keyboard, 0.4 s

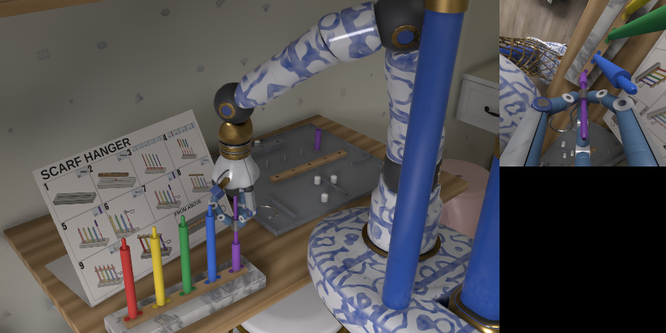R -25 660 954, 1 100 1, -64 -1 77, 13, tips 0 -14 146, 14 8 146, -12 7 146. Base. Camera 834, 0 49 87, 100 0 0

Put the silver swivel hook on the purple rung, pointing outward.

> f22 x13 thumb 0 -2 1 index 2 1 1 middle -2 1 1
